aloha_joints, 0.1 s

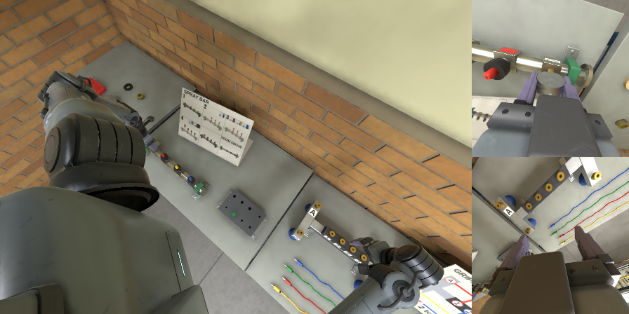R joints 24 -4 -9 76 -3 -101 12, 562 -151 311, 0 0 -100, 0 -100 0, 94. L joints -53 61 -13 60 -20 11 -94, -53 674 111, 0 0 -100, -51 86 0, 49. Torso joints 786. Base. Camera 183 55 1046, 15 37 -91, 92 -38 0
[-0.924, 1.061, -0.225, 1.044, -0.347, 0.199, -1.639, 0.52, 0.424, -0.078, -0.152, 1.326, -0.044, -1.756, 0.214, 1.00, 0.786, 0.000, 0.000, 0.000]

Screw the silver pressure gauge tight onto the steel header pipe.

[-0.920, 1.064, -0.235, 1.043, -0.341, 0.201, -1.676, 0.71, 0.423, -0.078, -0.151, 1.325, -0.044, -1.755, 0.213, 1.00, 0.787, 0.000, 0.000, 0.000]
